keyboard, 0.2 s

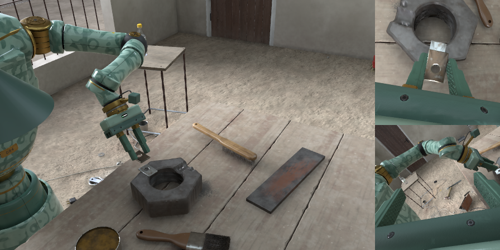R -449 347 680, 57 15 81, 73 37 -58, 110. L -163 568 801, 42 80 -43, -71 0 -70, 32. Camera 1447, -3 52 85, 100 6 0

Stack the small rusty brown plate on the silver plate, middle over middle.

L> d8 f8 s9 x13
